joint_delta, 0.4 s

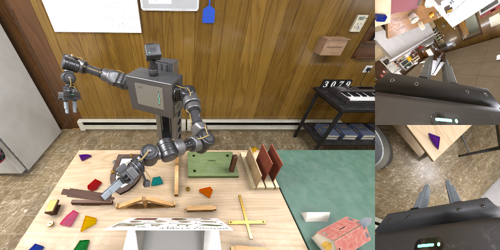R joints 143 68 -112 131 -83 14 -115, 438 -399 251, 40 8 -91, 92 -5 40, 39. L joints 73 37 -53 81 -24 -27 29, 827 256 311, 95 -28 -12, 29 66 70, 23. Torso joints 622. Base. Camera 1025 637 882, -73 -29 -62, -38 93 1

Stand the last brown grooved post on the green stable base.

R500500500501500500501500 L490602466577574607293477 B500500500
